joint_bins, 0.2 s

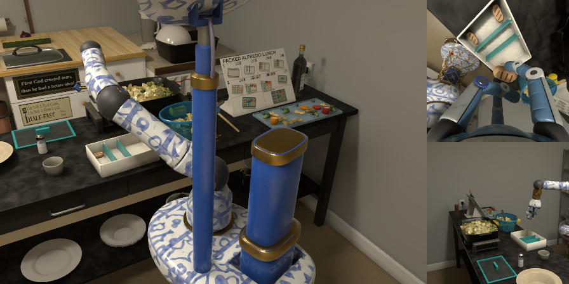R joints -37 54 -79 65 45 91 53, 604 -21 1055, 2 -17 -98, 17 -97 17, 33, tips 0 29 103, 20 11 148, -20 10 148. Torso joints 491. Base. Camera -569 682 1690, 58 -64 -50, -73 -68 2

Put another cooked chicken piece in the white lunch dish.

128 128 128 128 128 128 128 33 128 128 128 128 128 128 128 128 128 128 127 132 130
